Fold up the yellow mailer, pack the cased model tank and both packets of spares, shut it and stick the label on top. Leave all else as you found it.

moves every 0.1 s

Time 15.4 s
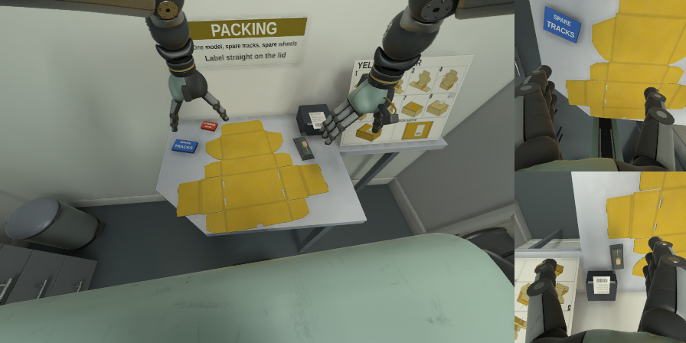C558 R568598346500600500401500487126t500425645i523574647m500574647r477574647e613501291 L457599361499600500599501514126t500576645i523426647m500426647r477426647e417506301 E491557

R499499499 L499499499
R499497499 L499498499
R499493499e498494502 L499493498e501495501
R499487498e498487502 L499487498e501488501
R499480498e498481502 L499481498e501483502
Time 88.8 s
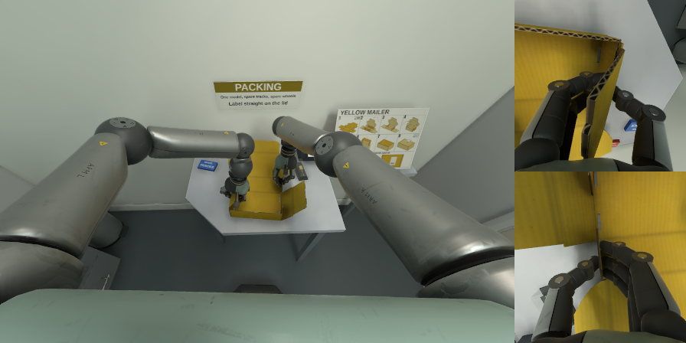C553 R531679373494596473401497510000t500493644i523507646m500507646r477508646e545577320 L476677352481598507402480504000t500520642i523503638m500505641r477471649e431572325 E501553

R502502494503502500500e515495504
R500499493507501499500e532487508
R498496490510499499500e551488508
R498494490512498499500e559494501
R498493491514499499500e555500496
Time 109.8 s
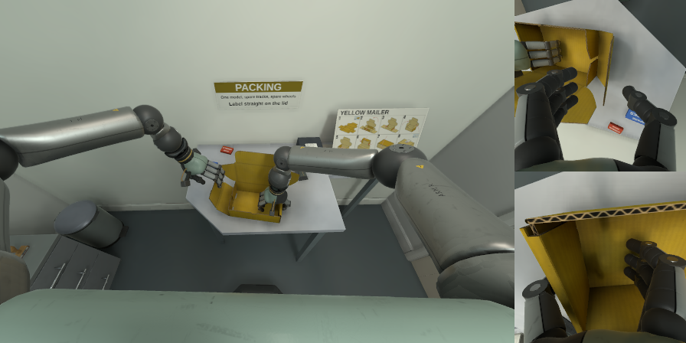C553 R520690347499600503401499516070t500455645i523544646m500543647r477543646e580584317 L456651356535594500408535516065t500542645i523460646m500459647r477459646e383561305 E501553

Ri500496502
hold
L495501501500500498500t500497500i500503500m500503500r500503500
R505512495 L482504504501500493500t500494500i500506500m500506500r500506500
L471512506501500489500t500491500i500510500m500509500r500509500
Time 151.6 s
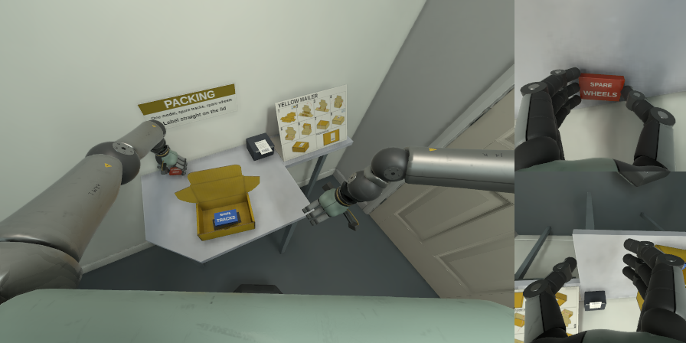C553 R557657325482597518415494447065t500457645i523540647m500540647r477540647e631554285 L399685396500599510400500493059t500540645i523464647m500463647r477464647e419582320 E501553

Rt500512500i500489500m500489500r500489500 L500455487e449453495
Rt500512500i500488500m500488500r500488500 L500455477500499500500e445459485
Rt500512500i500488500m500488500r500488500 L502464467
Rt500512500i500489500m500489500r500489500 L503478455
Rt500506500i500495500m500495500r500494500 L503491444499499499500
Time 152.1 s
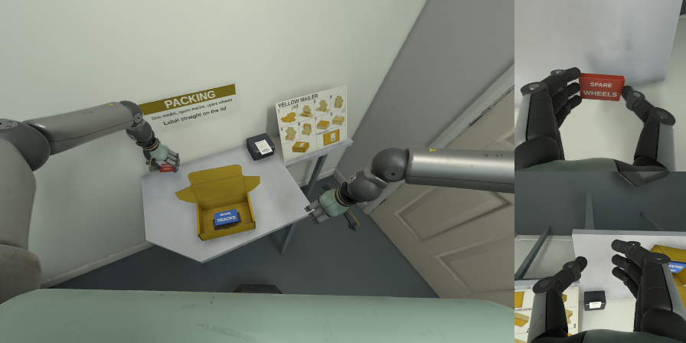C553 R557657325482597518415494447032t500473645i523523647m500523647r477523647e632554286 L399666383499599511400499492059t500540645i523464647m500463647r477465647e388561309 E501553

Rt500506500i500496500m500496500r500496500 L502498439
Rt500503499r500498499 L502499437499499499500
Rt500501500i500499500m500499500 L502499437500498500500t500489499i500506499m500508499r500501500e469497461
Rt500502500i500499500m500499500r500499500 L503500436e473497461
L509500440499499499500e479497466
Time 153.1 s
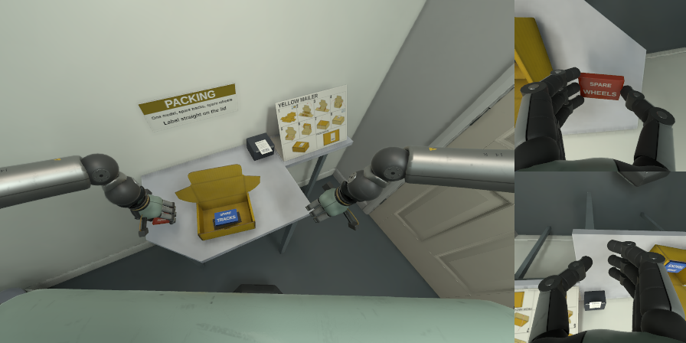C553 R557656326482597518415494447022t500479645i523519647m500519647r477519647e632554286 L414666323498599511401500486058t500539645i523464647m500463647r477469647e363560277 E501553

L552499486e521503539
L557500503500498500500
L560500513500498500500
L560500515
L560499515500499500500e551506550
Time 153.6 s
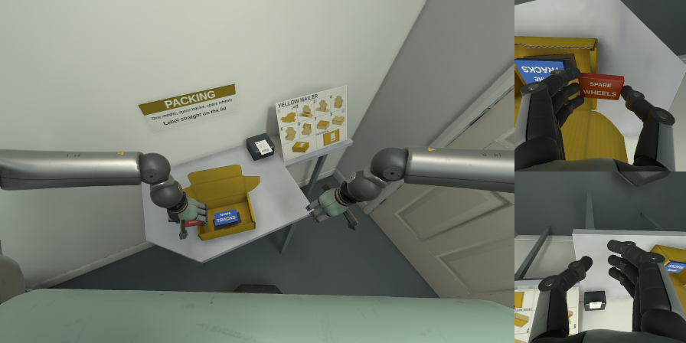C553 R557657325482597518415494447022t500479645i523519647m500519647r477519647e631554286 L443666323498599510401500484058t500539645i523464647m500463647r477469647e380563302 E501553

L559499514500498500500e555504545
L553504514
L547510514500499499500
L531518511
L514522508
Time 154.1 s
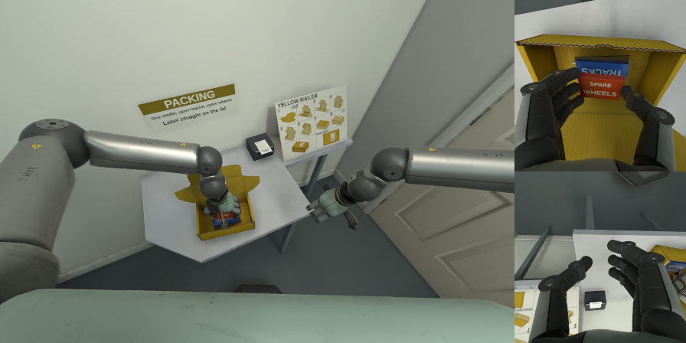C553 R556657325482597518415494447022t500479645i523519647m500519647r477519647e631554286 L469670331498599510402499481058t500539645i523464647m500463647r477469647e405568319 E501553

L503520505
L499514502
L498507500
L498503499
hold
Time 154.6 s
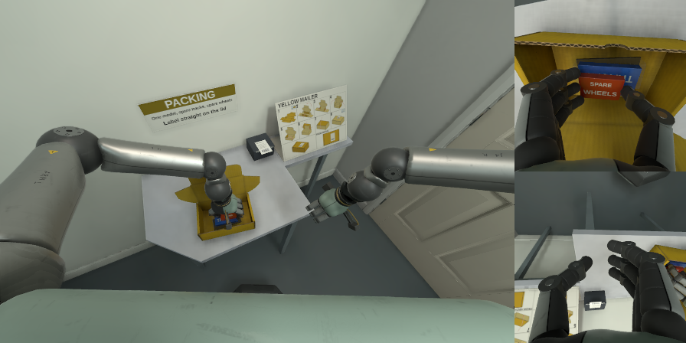C553 R557657326482597518415494447022t500479645i523519647m500519647r477519647e631554286 L471676333499599511402501482058t500539645i523464647m500463647r477469646e407572319 E501553

hold
hold
hold
L498501499t500494499i500503499m500504499r500501500
L498499499t500499500i500501500m500501500r500501500
L499497498t500501500i500499500m500499500r500499500
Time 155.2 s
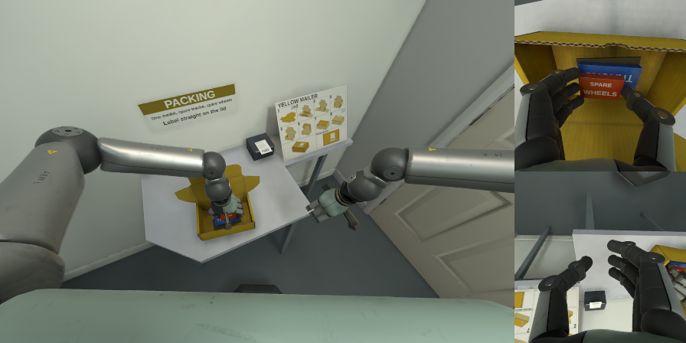C553 R557657325482597518415494447022t500479645i523519647m500519647r477519647e631554286 L471676333499599511402501482060t500540645i523463647m500462647r477469646e407572319 E501553

R499498500500499500500 L499494498t500501500
R495496503500495500500 L498487496500501501500t500501500i500499500m500499500r500498500
R489492507500488500500 L495479494500504500500t500501500i500499500m500499500r500498500e496483501
R477485517500475500500 L485470492501515500500t500504500i500495500m500496500r500493500e478477494
R467479525499463500500 L474463491501526499500t500508500i500492500m500492500r500487501e464474484
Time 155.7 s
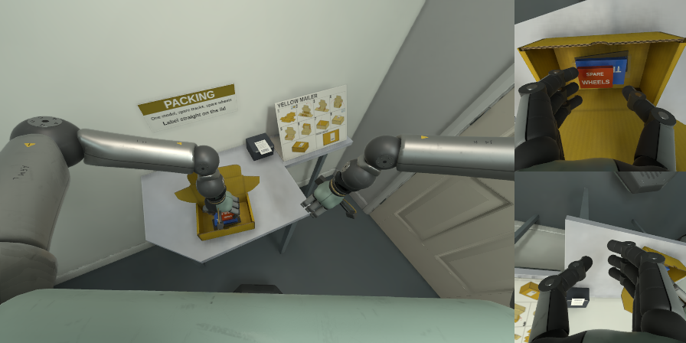C553 R549652331477597511433493426022t500480645i523519647m500519647r477519647e627552291 L466665330500599512400500497065t500543645i523460647m500460647r477464646e402566318 E501553

R465477526499462500500 L468463491501531499500i500492500r500488501e459472478
R471481520499470500500 L470471492501528499500t500504500
R484489511500483500500 L483483494501517500500
L495493497
hold
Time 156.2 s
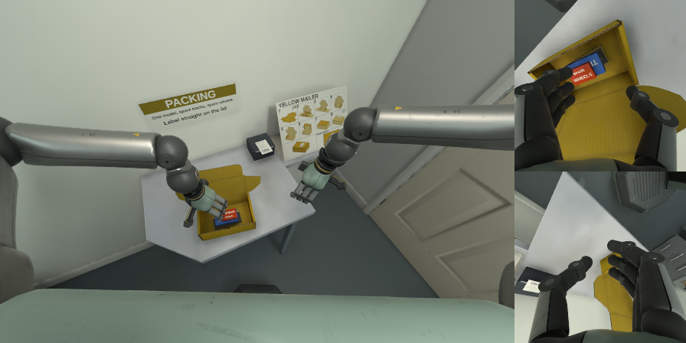C553 R541646338475597501464492407022t500480645i523519647m500519647r477519647e618546302 L458655328505599512404501530076t500548645i523454647m500454647r477454647e388557309 E501553

L503499499500500500500
R500499499500500500500
R499499499
hold
hold
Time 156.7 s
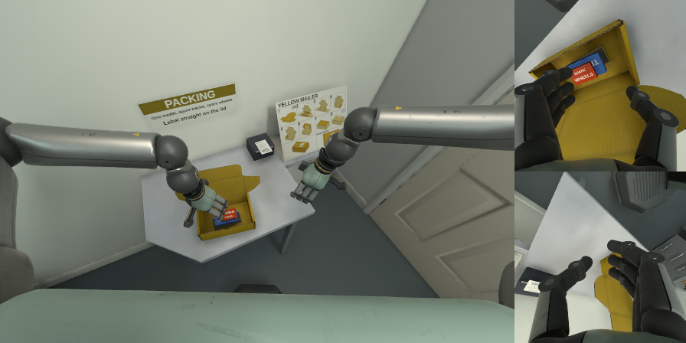C553 R541646338475597501464492407022t500480645i523519647m500519647r477519647e617546302 L458655328505599512405501530076t500548645i523454647m500454647r477454647e388557309 E501553

L499500500
R501500499
R501500499
hold
hold
L500499499 B500500501
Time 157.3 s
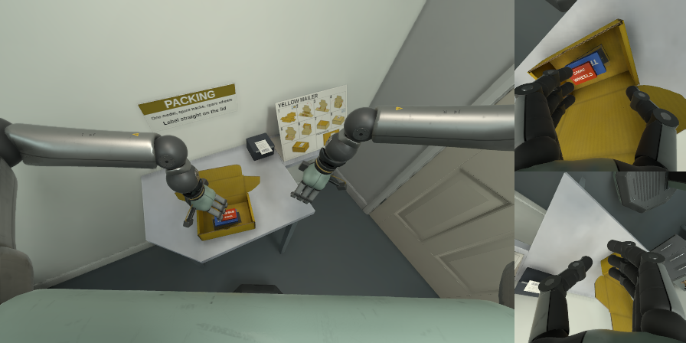C553 R541646339475597501464492407022t500480645i523519647m500519647r477519647e617546302 L457655328505599512404501530076t500548645i523454647m500454647r477454647e387557309 E501553

B497500511
B491501528
L499499498500500500500 B486502545
B483503554
B484503553
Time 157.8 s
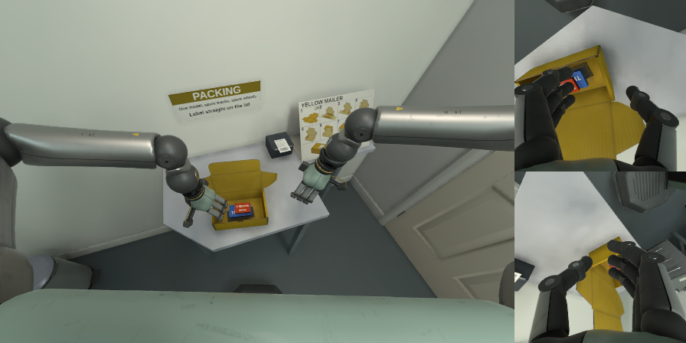C553 R541646338475597501464492407022t500480645i523519647m500519647r477519647e619546300 L457655328505599512404501530076t500548645i523454647m500454647r477454647e389557312 E501553

B486502545
B491501529
hold
hold
hold
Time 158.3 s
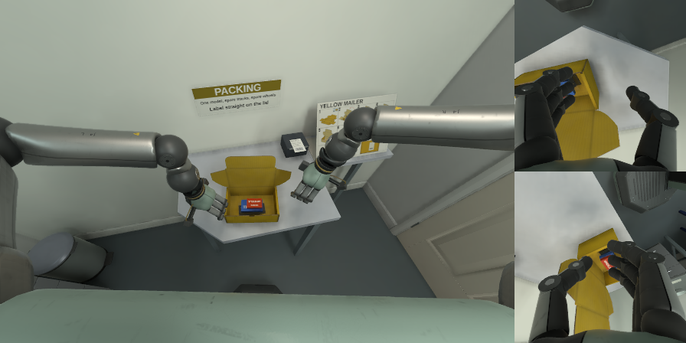C553 R541646339475597501464492407022t500480645i523519647m500519647r477519647e617546302 L457655328505599512404501530076t500548645i523454647m500454647r477454647e387557309 E501553

hold
hold
R492491508501497501500 L498491507501512498500t500499500i500501500m500501500r500501500
R486484523501492501500 L498483518502525496500t500495500i500504500m500504500r500504500
R480481536502486502500 L497476528503535495500t500492500i500508500m500508500r500508500
